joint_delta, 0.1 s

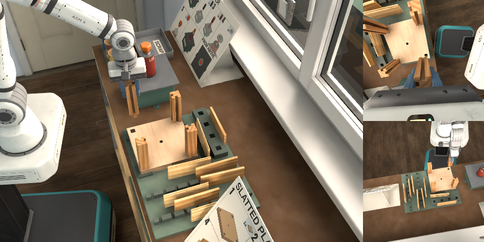R joints -8 4 125 0 50 -89, 436 50 223, 1 0 -100, -99 -12 -1, 32. Torso joints 465. Camera 553 -933 1138, 3 68 -73, 100 -6 -2

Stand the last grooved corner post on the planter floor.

R500527547500426435488
